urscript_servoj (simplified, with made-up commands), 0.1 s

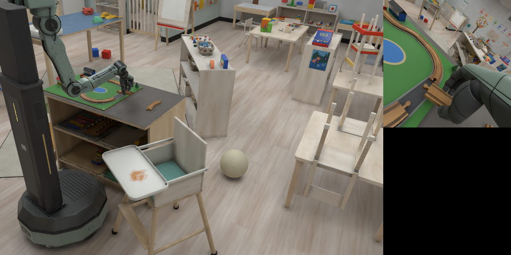R joints 11 8 100 20 -77 -33, 605 -11 67, 0 0 -100, 92 40 0, 35, tips 19 29 148, 31 83 150, 8 83 150, -13 52 67. Torso joints 673. Base. Camera -897 -1673 1095, 70 49 -51, 60 -79 7
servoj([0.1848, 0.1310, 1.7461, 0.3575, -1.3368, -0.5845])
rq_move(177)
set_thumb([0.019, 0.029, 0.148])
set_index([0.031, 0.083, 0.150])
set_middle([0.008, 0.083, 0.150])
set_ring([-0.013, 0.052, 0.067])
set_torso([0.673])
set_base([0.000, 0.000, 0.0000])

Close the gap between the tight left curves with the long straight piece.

servoj([0.1024, 0.0776, 1.8118, 0.1651, -1.2649, -0.2731])
rq_move(210)
set_thumb([0.020, 0.041, 0.146])
set_index([0.030, 0.077, 0.148])
set_middle([0.008, 0.077, 0.148])
set_base([0.000, 0.000, -0.0004])
